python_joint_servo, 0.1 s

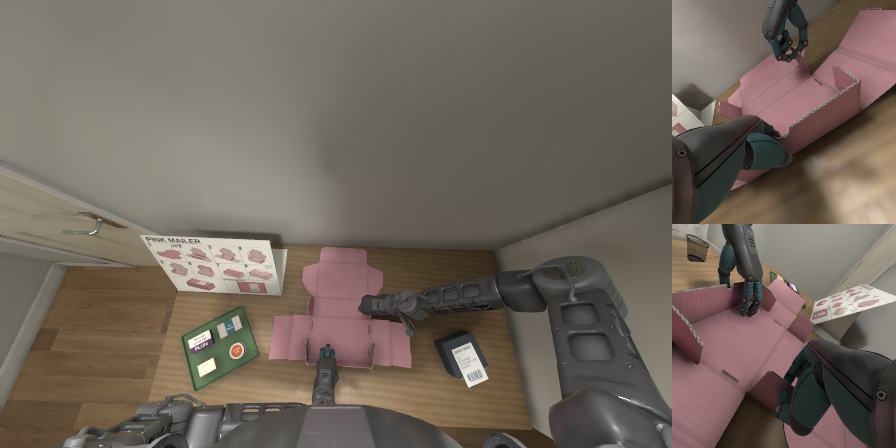R joints 57 40 -135 99 -30 -9 70, 227 -125 46, 3 0 -100, 2 100 0, 0, tips 18 37 106, 19 50 108, 6 45 63, -10 43 56. L joints -9 25 -92 94 -39 -75 102, 22 22 26, -17 1 -98, -98 3 17, 33, tips 25 -63 114, 21 -106 124, 5 -115 122, -12 -107 122. Torso joints 713. Base. Head 0 69. Camera 216 0 951, 36 0 -93, 0 -100 0
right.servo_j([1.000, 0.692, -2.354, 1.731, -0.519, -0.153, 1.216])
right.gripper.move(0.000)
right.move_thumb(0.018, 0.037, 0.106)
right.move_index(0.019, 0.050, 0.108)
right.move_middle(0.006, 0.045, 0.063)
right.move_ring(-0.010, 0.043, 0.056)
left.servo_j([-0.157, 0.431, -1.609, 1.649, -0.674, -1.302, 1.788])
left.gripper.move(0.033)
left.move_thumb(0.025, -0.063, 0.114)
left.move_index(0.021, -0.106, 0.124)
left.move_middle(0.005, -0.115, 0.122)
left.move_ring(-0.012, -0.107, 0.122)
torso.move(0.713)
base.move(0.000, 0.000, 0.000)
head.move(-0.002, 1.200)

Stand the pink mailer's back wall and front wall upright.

right.servo_j([0.968, 0.727, -2.334, 1.759, -0.556, -0.204, 1.196])
right.move_thumb(0.020, 0.057, 0.094)
right.move_index(0.024, 0.031, 0.090)
right.move_middle(0.006, 0.045, 0.064)
left.servo_j([-0.147, 0.432, -1.594, 1.652, -0.628, -1.284, 1.768])
left.gripper.move(0.018)
left.move_thumb(0.024, -0.080, 0.101)
left.move_index(0.020, -0.105, 0.124)
left.move_middle(0.004, -0.108, 0.126)
left.move_ring(-0.012, -0.107, 0.121)
head.move(-0.001, 1.200)
